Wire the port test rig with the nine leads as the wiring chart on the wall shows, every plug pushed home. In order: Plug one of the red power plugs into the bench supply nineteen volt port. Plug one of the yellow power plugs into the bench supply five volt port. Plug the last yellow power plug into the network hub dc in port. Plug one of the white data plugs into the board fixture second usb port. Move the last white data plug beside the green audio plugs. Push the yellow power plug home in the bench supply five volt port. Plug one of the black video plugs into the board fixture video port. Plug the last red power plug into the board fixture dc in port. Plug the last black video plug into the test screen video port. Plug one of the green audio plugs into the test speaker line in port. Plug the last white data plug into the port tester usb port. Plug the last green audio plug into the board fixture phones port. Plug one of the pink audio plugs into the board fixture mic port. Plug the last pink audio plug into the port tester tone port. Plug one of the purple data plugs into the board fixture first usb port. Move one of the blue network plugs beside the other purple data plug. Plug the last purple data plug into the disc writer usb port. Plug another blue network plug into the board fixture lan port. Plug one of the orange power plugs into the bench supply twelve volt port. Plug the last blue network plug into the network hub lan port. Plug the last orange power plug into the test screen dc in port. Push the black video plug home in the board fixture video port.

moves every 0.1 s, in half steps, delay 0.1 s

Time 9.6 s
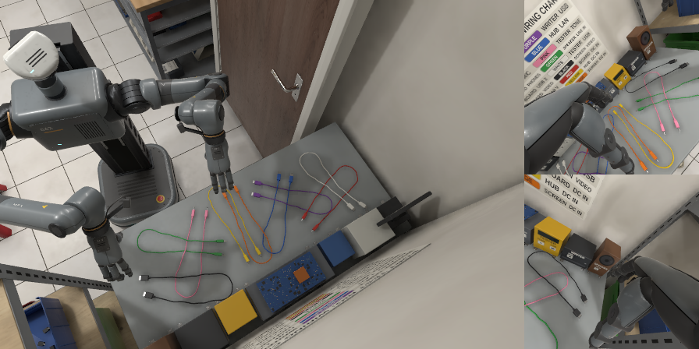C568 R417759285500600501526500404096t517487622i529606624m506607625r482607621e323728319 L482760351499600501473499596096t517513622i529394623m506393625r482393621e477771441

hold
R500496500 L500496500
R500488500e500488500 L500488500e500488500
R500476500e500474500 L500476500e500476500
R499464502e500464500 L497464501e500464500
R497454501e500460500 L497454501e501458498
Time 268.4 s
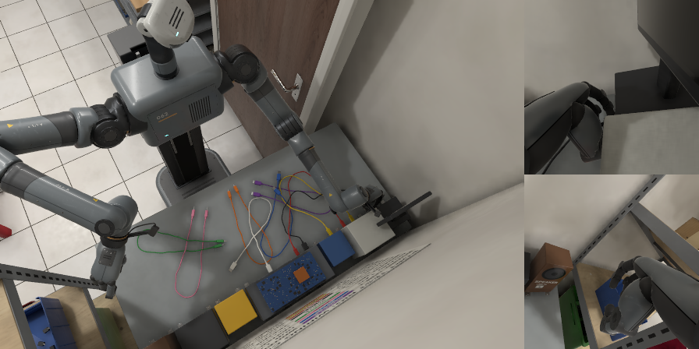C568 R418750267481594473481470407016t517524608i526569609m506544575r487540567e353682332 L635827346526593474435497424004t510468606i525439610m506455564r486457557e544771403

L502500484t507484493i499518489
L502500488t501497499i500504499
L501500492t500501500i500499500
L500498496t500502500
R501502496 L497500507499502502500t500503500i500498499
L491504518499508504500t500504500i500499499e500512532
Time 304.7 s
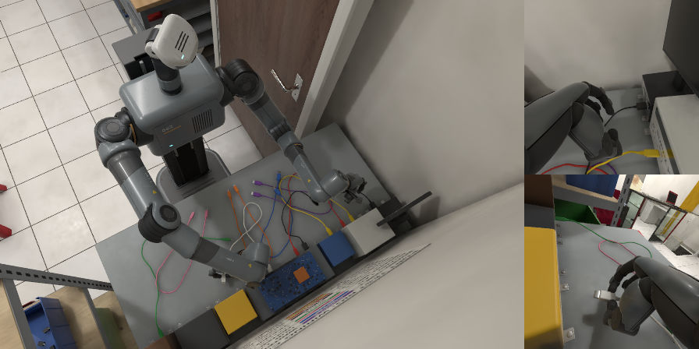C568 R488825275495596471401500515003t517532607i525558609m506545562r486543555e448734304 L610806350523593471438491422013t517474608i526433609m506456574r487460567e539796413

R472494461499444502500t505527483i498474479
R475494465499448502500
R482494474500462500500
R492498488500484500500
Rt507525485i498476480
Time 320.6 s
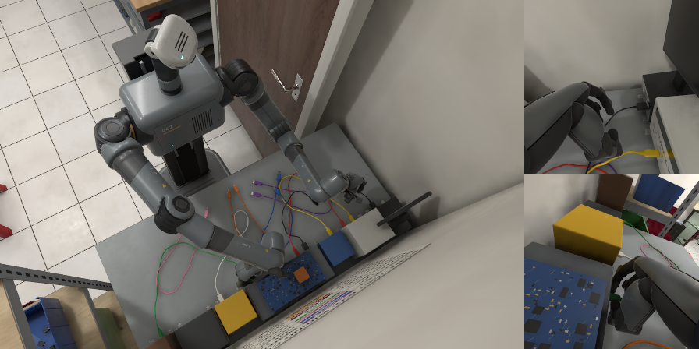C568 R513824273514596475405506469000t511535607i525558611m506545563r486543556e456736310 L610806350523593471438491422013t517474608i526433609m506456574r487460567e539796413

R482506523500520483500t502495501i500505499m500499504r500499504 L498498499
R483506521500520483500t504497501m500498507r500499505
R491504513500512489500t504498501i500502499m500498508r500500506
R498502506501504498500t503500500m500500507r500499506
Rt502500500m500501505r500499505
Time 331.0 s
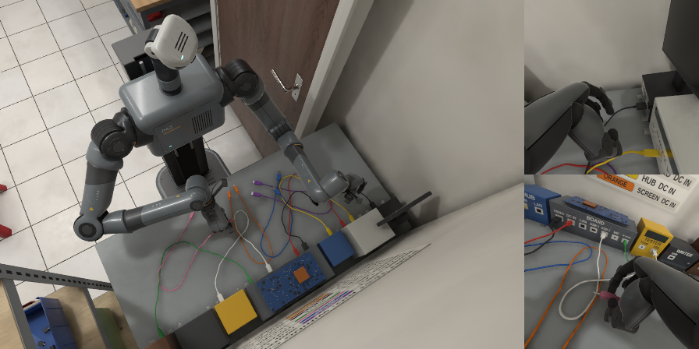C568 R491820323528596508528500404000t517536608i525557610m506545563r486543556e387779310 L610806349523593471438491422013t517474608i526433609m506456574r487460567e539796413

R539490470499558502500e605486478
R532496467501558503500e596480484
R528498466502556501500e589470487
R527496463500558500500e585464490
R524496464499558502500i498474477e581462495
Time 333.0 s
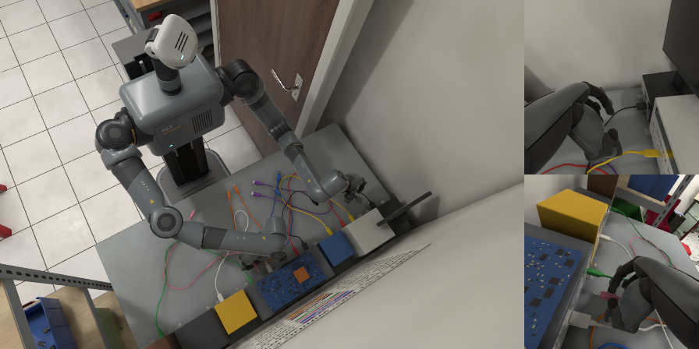C568 R516823286518596478405511470000t516536608i525557610m506545563r486543556e449753308 L610806350523593471438491422013t517474608i526433609m506456574r487460567e539796413

R505504487500502500500t504512494i499485490r500499500
R507504488m500499501r500500501
R506502490501502498500
R505500491
R505500491
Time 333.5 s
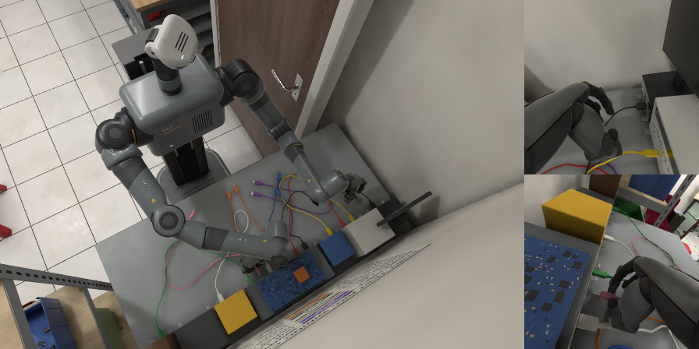C568 R518824283519596478405512472000t517535608i525556610m506545562r486543556e450753309 L610806349523593471438491422013t517474608i526433609m506456574r487460567e539796413

R505500491
R505498491
R506498490
R506500490
Rt504516492i499483488m500500501
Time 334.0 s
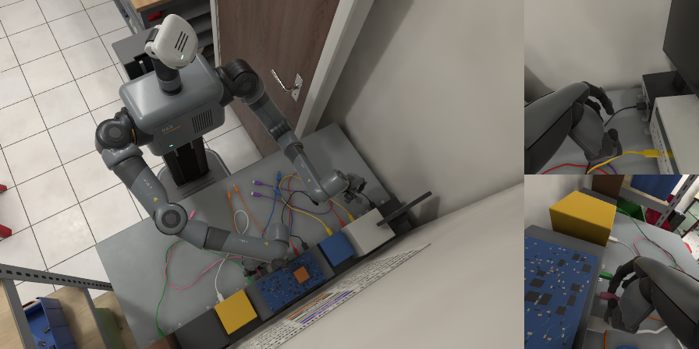C568 R519823281519596478405512472000t516535608i525556610m506545563r486543556e452752310 L610806350523593471438491422013t517474608i526433609m506456574r487460567e539796413

Rt505518490i499481485
Rt505521488i498479483
Rt506523486i499477481
Rt506527483i498474477
R502502488
R505502482
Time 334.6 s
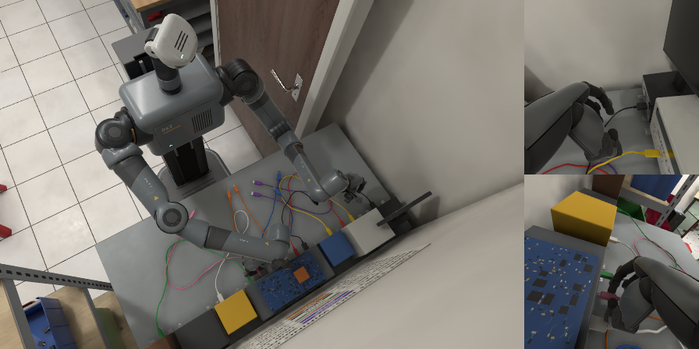C568 R520823281519596478405512472000t516536608i525556610m506545563r486543556e453752311 L610805350523593471438491422013t517474608i526433609m506456574r487460567e539796413

R506502479
R507504481500500500500
R508504479
R509504478
R510504474
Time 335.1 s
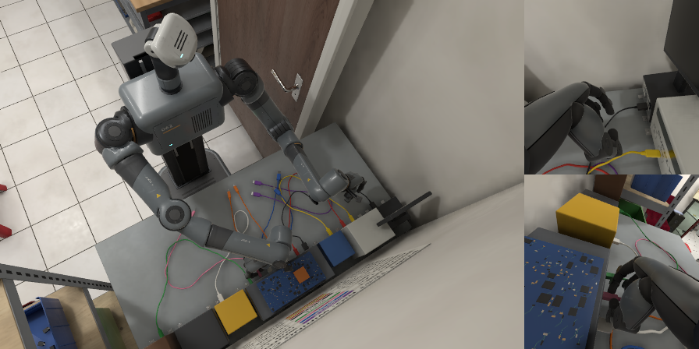C568 R521823279518596478405512472000t513536607i525556610m506545563r486543556e455752313 L609805350524593471438491422013t517474608i526433609m506456574r487460567e539796413

R511504472t509526482i498474478
hold
hold
hold
R503504486t506514493i499485491
R504502491t501500500i500499500
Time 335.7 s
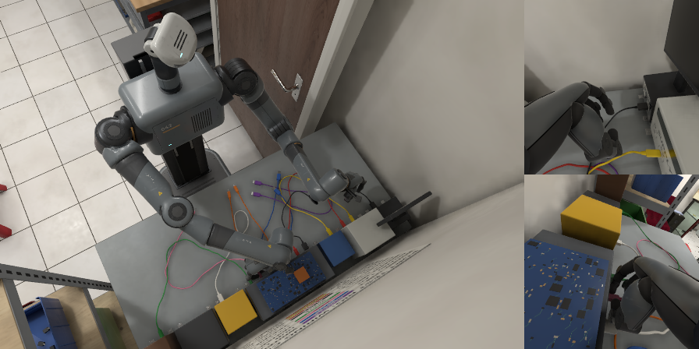C568 R522823277518596478404512473000t511537607i525556610m506545563r486543556e457751314 L609805350524593471438491422013t517474608i526433609m506456574r487460567e539796413

R501500496t500499500i500501500
R499500504501500498500t500498500i500502500
R493504512501504492500t500497500i500502500
R486510520501508485500t500497500i500503500
R482512523502510484500t503495500i501506499m500499504r500498504
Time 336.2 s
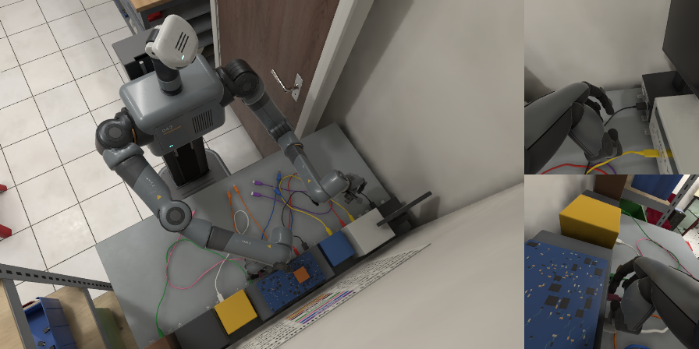C568 R522823278520595477405514474000t511535607i525558610m506545563r486543556e454752311 L610806349523593471438491422013t517474608i526433609m506456574r487460567e539796413

R482512523501512485500t504496500m500500506r500499505
R489508513500508489500t505498500i501506499m500500506r500499505
Rm500500506r500499506
Rm500500505r500499505
Rt501500500m500499504r500499504
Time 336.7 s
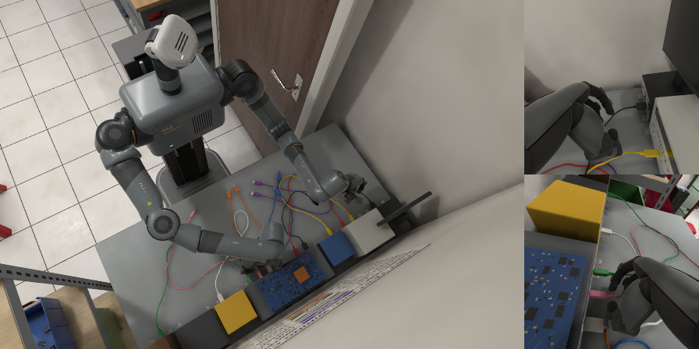C568 R519825283529592475405524480006t516531607i525563608m506544570r487542562e447754307 L610806349523593471438491422013t517474608i526433609m506456574r487460567e539796413

R497498503t501498500i500504501r500499503
R492484510502496501500
R487468523501492503500m500500501
R483462538502484505500
R481464555503472508500i500499500
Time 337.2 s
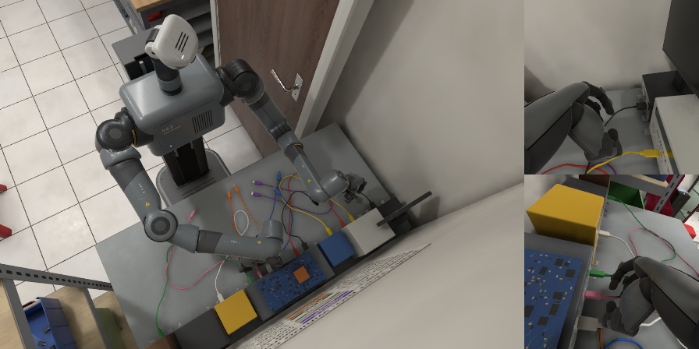C568 R517821285528593476405523478009t517529607i526566609m506543574r487540567e444753305 L610806349523593471438491422013t517474608i526433609m506456574r487460567e539796413

R476470572505462510500i500498500
R474478584506454513500e489462485
R472484590504450517500i500498500e502434488
R471484592504448519500e512438496
R471484592502448518500e519446505
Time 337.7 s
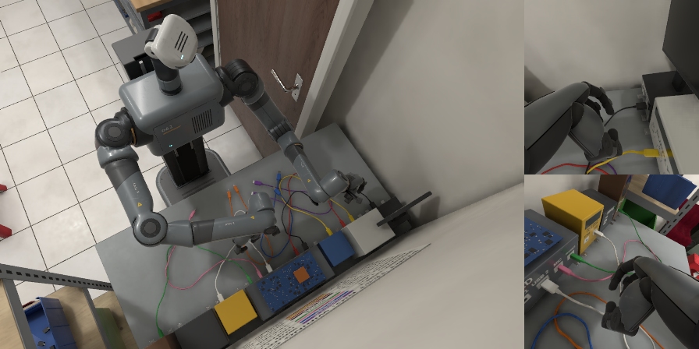C568 R511814303526596488416517449009t517529607i526565609m506544575r487540567e440743300 L610806349523593471438491422013t517474608i526433609m506456574r487460567e539796413

R474486591501450515500e522450509
R475488582499454515500e529458513
R476488572499460515500e530458518
R483490560499466513500e529462520
R486492548499474508500e520482514
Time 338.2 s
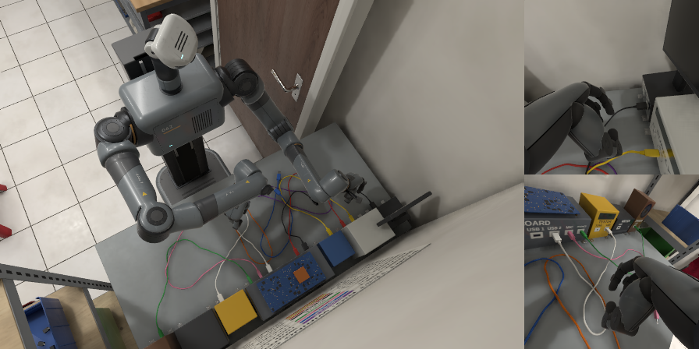C568 R503810329514599497449505414009t517529607i526564609m506544575r487540567e446730303 L610806350523593471438491422013t517474608i526433609m506456574r487460567e539795413

R492496527499486504500e512492509
R496498509e507500505
hold
R501500498502500501500
hold
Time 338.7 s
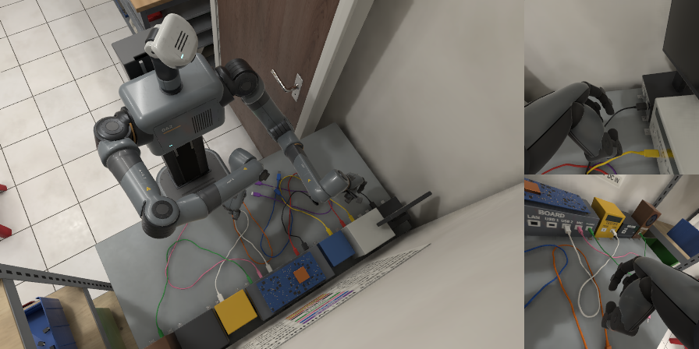C568 R501809336510599498460502408009t517529607i526564609m506544575r487540567e449727305 L610805349523593471438491422013t517474608i526433609m506456574r487460567e539795413

hold
hold
R499500502
R500504506504498500500
R499508515513494501500e488514491
R498508521517492500500e480526486
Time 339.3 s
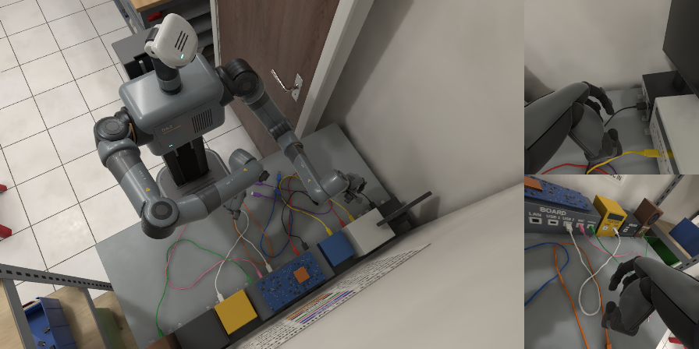C568 R501810337510600501462505408009t517529607i526564609m506544575r487540567e449727305 L610806350523593471438491422013t517474608i526433609m506456574r487460567e539795413

R499510525522490500500e479530483
R501512530528486500500e470536482
R502510533532484500500e464546482
R502508535534482496500e456552481
R502506535536480490500e447558482
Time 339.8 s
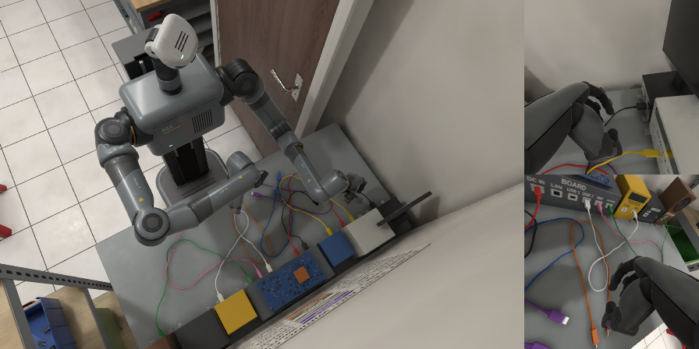C568 R501812346508596527473528408009t517529607i526564609m506544575r487540567e442737301 L610806350523593471438491422013t517474608i526433609m506456574r487460567e539795413

R500502532537478487500e439562485
R500498528538478485500e432566489
R501494520537478482500e425568495
R498492510533480476500e416568500
R496492499528480472500e409568508
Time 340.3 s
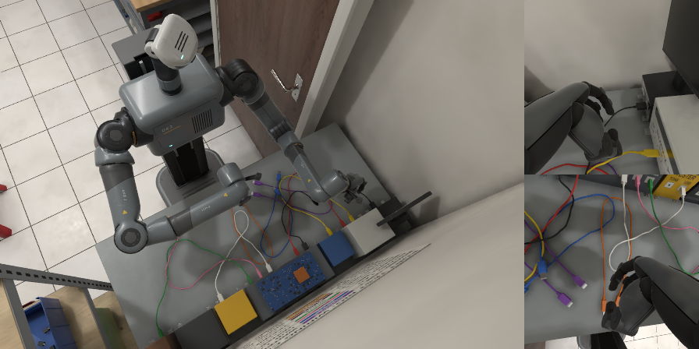C568 R501812354511579560498560420009t517529607i526564609m506544575r487540567e425754297 L610806349523593471438491422013t517474608i526433609m506456574r487460567e539795413

R492492488522482470500e404564515
R485492479517484468500e399556523
R477496470510484468500e393552532
R470500461502486467500e392544540
R462506455495488468500e393534544
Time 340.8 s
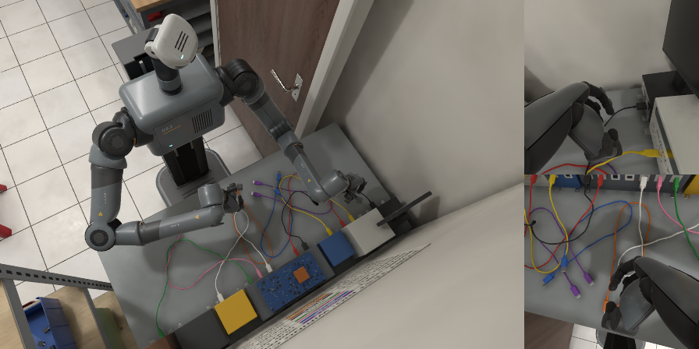C568 R498809350519565574527569433009t517529607i526564609m506544575r487540567e399770302 L610806349523593471438491422013t517474608i526433609m506456574r487460567e539795413

R454510452489488472500e398522548
R447512454484488475500e400512554
R441516454478488479500e403502557
R437518458474486484500e412494556
R435518464471486487500e419484554
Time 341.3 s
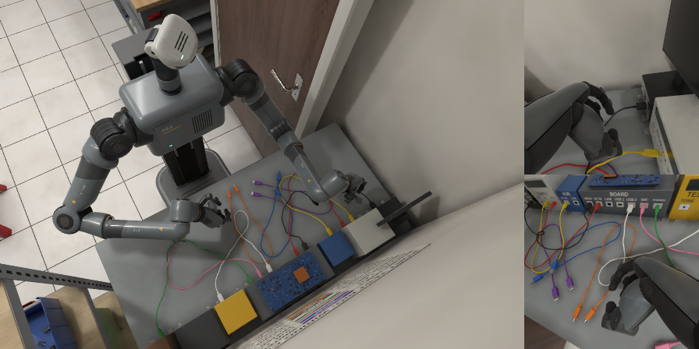C568 R484813336527569567553548430009t517529607i526564609m506544575r487540567e371775316 L610806349523593471438491422013t517474608i526433609m506456574r487460567e539795413

R435518468469484490500e427476551
R435516473468484494500e436472548
R438514478469482497500e442468544
R442512484470482499500e453466540
R447510488471482502500e461464534
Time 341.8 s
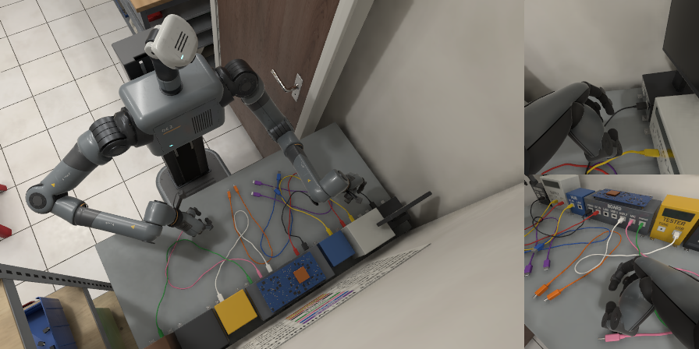C568 R466817328523584549568523430009t517529607i526564609m506544575r487540567e351769330 L610806350523593471438491422013t517474608i526433609m506456574r487460567e539796413

R453510493473482503500e467466530
R462508494477484504500e474470522
R467504496481484505500e479472515
R473504498483486504500e484476513
R478502500489490502500e486480514
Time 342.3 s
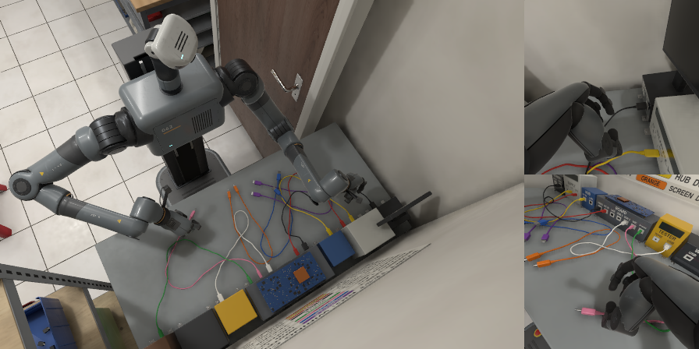C568 R455820326514594532578510438009t517529607i526564609m506544575r487540567e342759337 L610806350523593471438491422013t517474608i526433609m506456574r487460567e539796413

R485502501491492501500e492486510
R491502501495494502500e495490502
R496500500e498496499
hold
hold
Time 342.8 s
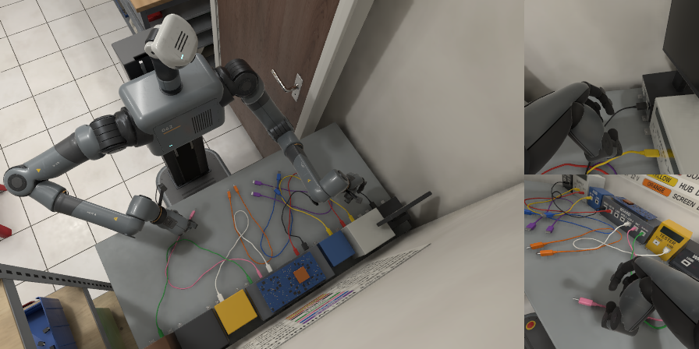C568 R452820326511596527581507442009t517529607i526564609m506544575r487540567e340756339 L610806350523593471438491422013t517474608i526433609m506456574r487460567e539796413

R500500500498500499500
hold
R503510508
R512528520500502500500
R516536525
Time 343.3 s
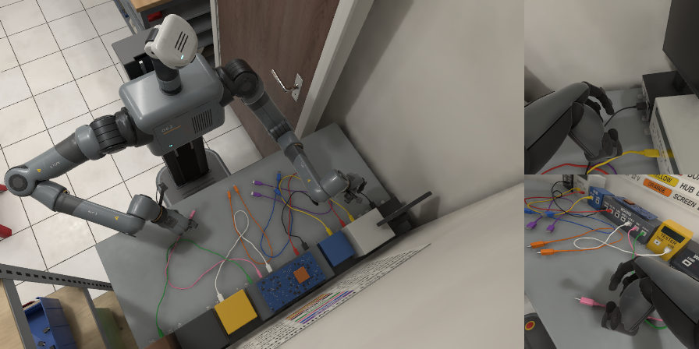C568 R452822327511596526581507442009t517529607i526564609m506544575r487540567e340757339 L610806350523593471438491422013t517474608i526433609m506456574r487460567e539796413

R514534525500504500500
R510532519
R505530515500502500500
R505526510500504500500
R502524507
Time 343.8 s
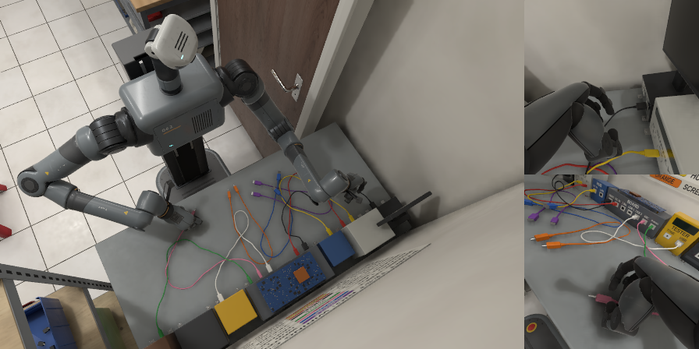C568 R455831332512596526579507439009t517529607i526564609m506544575r487540567e343767343 L610806350523593471438491422013t517474608i526433609m506456574r487460567e539796413

R500516504
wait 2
Rt500502500i500497500
Rt500504500i500495500
hold
Ri500495500
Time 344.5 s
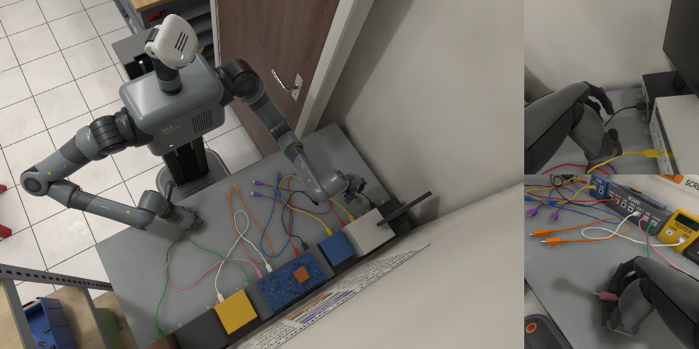C568 R455834333512596526579507439006t517530607i525561609m506544575r487540567e343769344 L610806350523593471438491422013t517474608i526433609m506456574r487460567e539796413

Rt500502500i500495500
Ri500495500
Rt500498500i500499500
Rt501510496i499491494m500500498r500500498
Rt503520489i498482486m500500497r500500497
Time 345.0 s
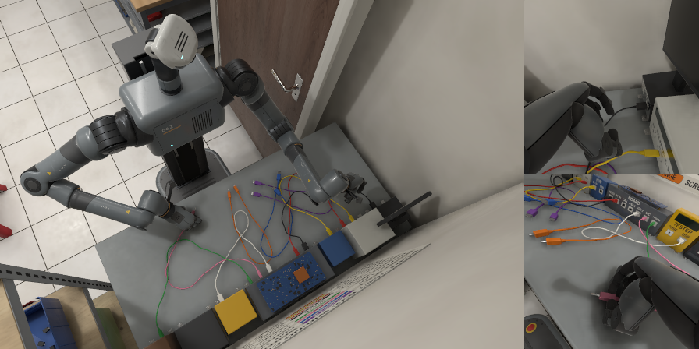C568 R455833333512596526579507439001t517532607i525556609m506544575r487540567e343769344 L610806350523593471438491422013t517474608i526433609m506456574r487460567e539796413

Rt505526484i499478481
Rt504522487i498481485m500500497r500500497
Rt503520490i498482488m500500497r500500497
Rt503515493i499485491m500500497r500500497
Rt502512495i499488493m500500497r500500497
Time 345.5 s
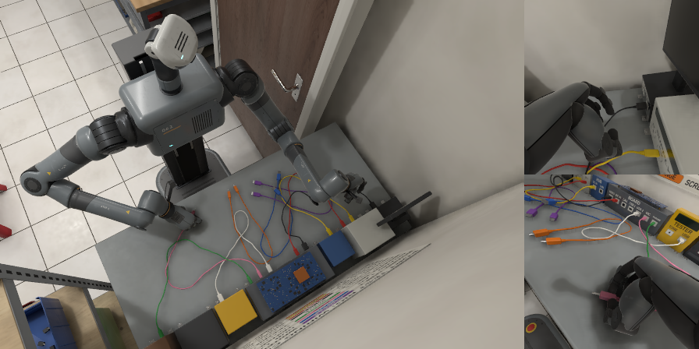C568 R455834333512596526579507439000t517534607i525555609m506544571r487540563e343769344 L610806350523593471438491422013t517474608i526433609m506456574r487460567e539796413

Rt503514493i499486491m500500497r500500497
R502498501498502499500t503513494i499488492m500500497
R511486500497508497500m500500497r500501498
R520472497498516495500m500500497r500501498
R530464490498522495500
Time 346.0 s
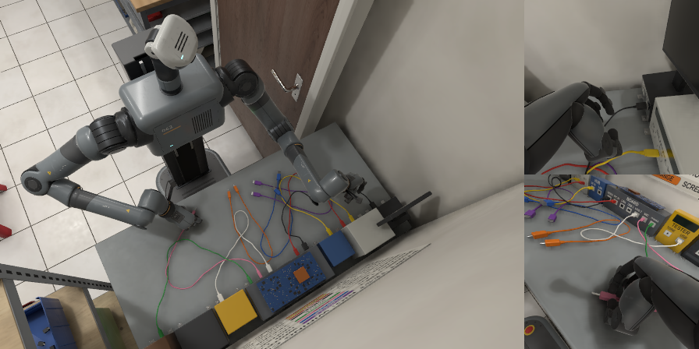C568 R456832333514596524577505436000t517534607i525555609m506544566r487540559e343770346 L610806349523593471438491422013t517474608i526433609m506456574r487460567e539796413

R540462485498528495500e528558528
R549468472498536495500m500501499r500501499e549578528
R553476463497540497500t503514493i499486491e567584520
R548482465498536499500t503517492i499484489r500502499e567570509
R541488471500530500500t504519489i499482486e560546484
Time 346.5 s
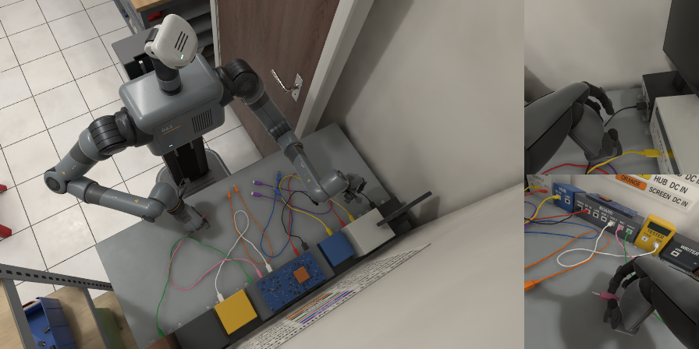C568 R468824326525596516555500417000t517534607i525555609m506545564r487542557e354787352 L610806350523593471438491422013t517474608i526433609m506456574r487460567e539796413

R537492476500526500500t504522487i498479484e541490398
R534492472500526500500t505525484i498476480e539446339
R535494460499532502500t505526483i498476479e560432339
R539492455501540503500t506528482i498474478e583444369
R540488453500546500500e592460405
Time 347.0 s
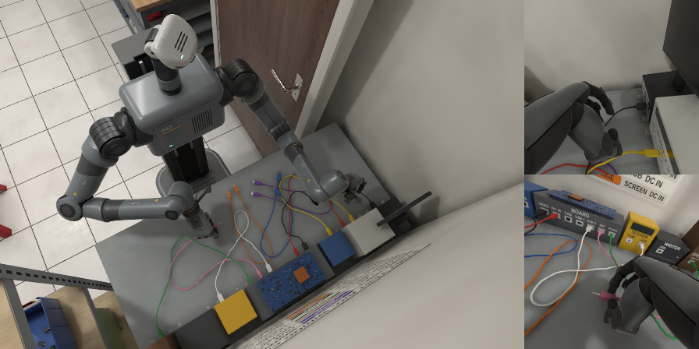C568 R478821317528595508529500404000t517534607i525555609m506545563r486543556e368783325 L609806349524593471438491422013t517474608i526433609m506456574r487460567e539796413

R536488456500552500500e594476433
R530490456500556500500e593486454
R521492457502558501500e585490469
R518494460501558503500e582484472
R515494461499556502500e580474471
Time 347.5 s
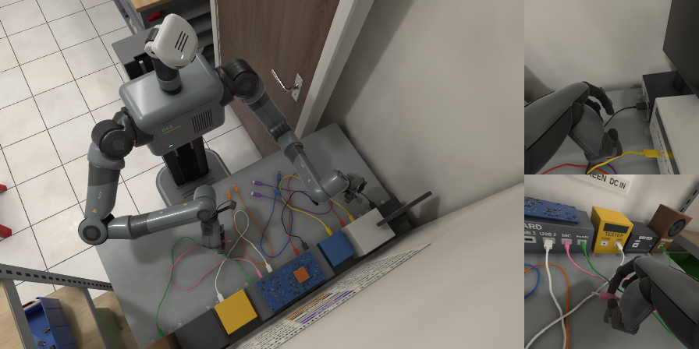C568 R487819304529595494479500402000t517535608i525555610m506545563r486543556e393777307 L610806350523593471438491422013t517474608i526433609m506456574r487460567e539795413

R517494457500556500500e577466472
R516498453502558501500e573464479
R512504447502558501500e567462483
R509510437503556499500e559462486
R508512435503554497500e549468491
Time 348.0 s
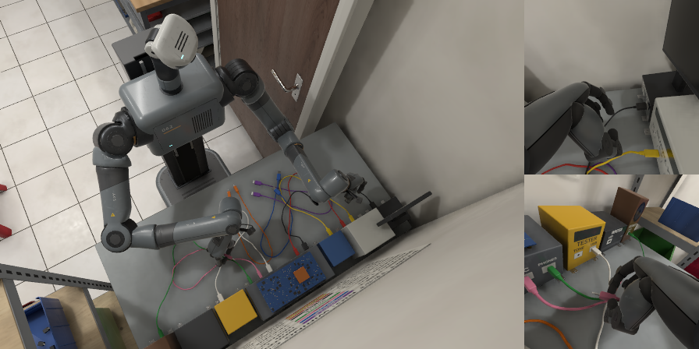C568 R491818290521596480430501428000t517535608i525555610m506545563r486543556e413768300 L610806350523593471438491422013t517474608i526433609m506456574r487460567e539795413

R507512438503548497500e545468494
R505514444501542496500e538470495
R504512452501534496500e533476498
R503508465501526498500e523484500
R502502484
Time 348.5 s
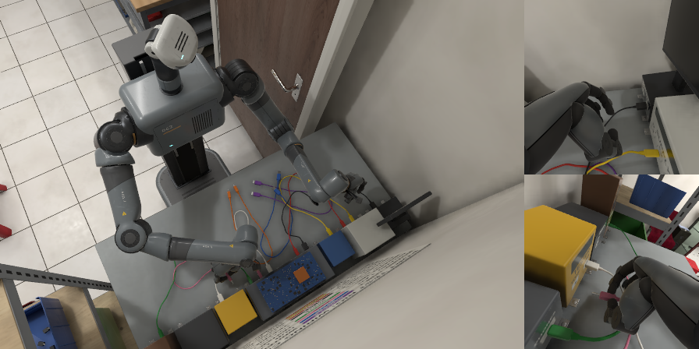C568 R493822274514596475406504465000t517535608i525555610m506545563r486543556e425760299 L610806349523593471438491422013t517474608i526433609m506456574r487460567e539796413

hold
Rt506525484i498476479
Rt505521487i499479483m500501498r500501499
R499502497t504517491i499482487r500501498
R502504490501500498500t503513493i499485490r500500499
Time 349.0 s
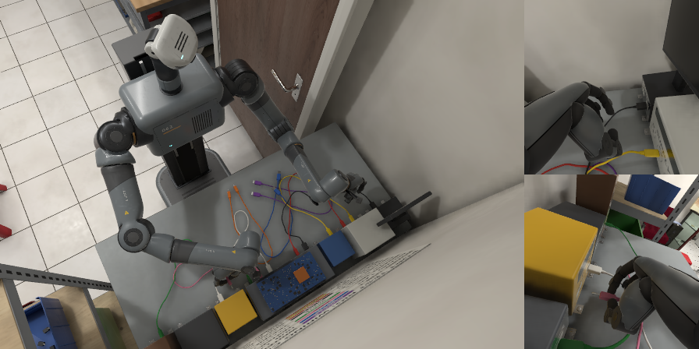C568 R493822272513596474405505470000t517535608i525555610m506545563r486543556e427759299 L610806350523593471438491422013t517474608i526433609m506456574r487460567e539796413

R505504487e507488498
R507502488e511484498
R507500488498502499500m500499501r500500501e513486499
R505500491e509488499
R505498491e507488498
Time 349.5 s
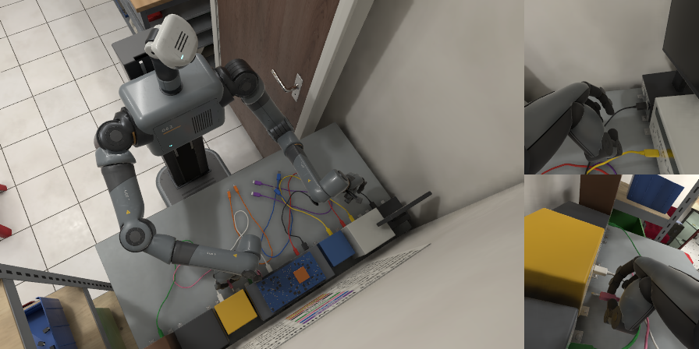C568 R494823269514596474405505471000t517534608i525555610m506545562r486543555e429756299 L610806350523593471438491422013t517474608i526433609m506456574r487460567e539796413

R503500493501500498500e505488498
R504500491e507490498
R506498490
R505498491t504515493i499485489m500500501
Rt505518491i499482487
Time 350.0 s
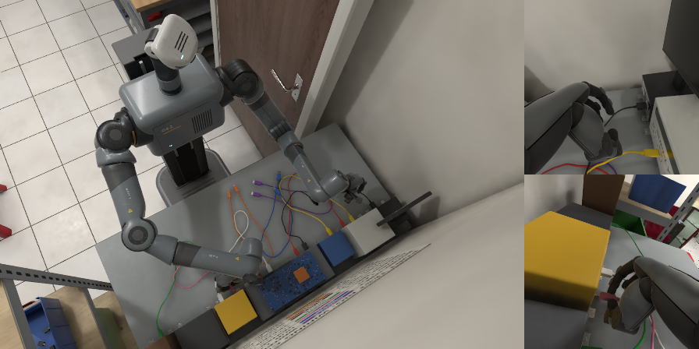C568 R495823267514596474405506471000t516534608i525555610m506545562r486543556e431754299 L610806350523593471438491422013t517474608i526433609m506456574r487460567e539796413

Rt505520488i498480484
Rt506523487i499478482
Rt506525484i498476479
Rt507527482i498474477
R503500497
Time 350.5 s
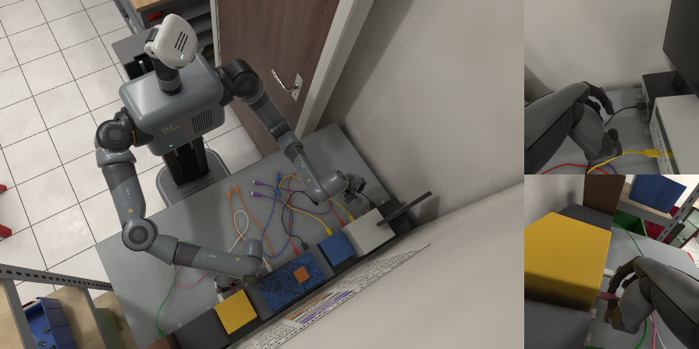C568 R496823266514596474405506471000t516535608i525555610m506545563r486543556e431754299 L610806350523593471438491422013t517474608i526433609m506456574r487460567e539796413

R505500493
R509498488
R510498485
R510498485
R511498483
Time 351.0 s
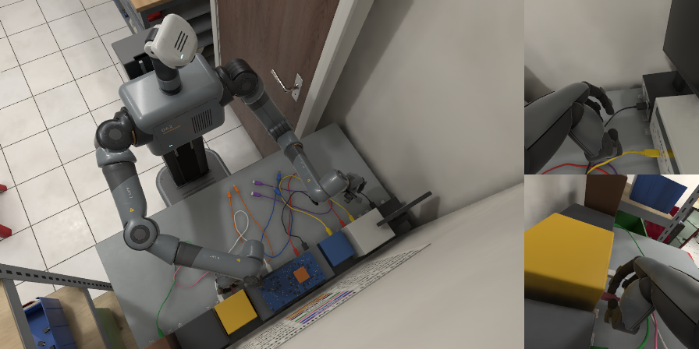C568 R496823265514596474405506471000t515535608i525555610m506545563r486543556e432753299 L609805350523593471438491422013t517474608i526433609m506456574r487460567e539796413

R514500482
R514500480
R514500482
hold
R510500485
